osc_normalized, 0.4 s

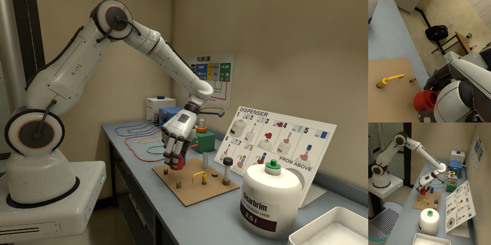R 457 166 848, -16 12 -98, -61 -79 1, 46, tips 21 32 177, 34 99 178, 9 99 177, -14 58 81, -31 59 73. Base. Camera 353 -560 1182, 17 96 -24, 99 -17 2

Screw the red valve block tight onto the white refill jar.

[0.012, -0.012, 0.031, -0.001, 0.000, 0.028, 0.55, 0.004, 0.006, 0.001, 0.000, 0.000, 0.000, 0.000, 0.000, 0.000, 0.001, 0.018, -0.009, 0.000, 0.000, 0.000, 0.000, 0.000, 0.000]
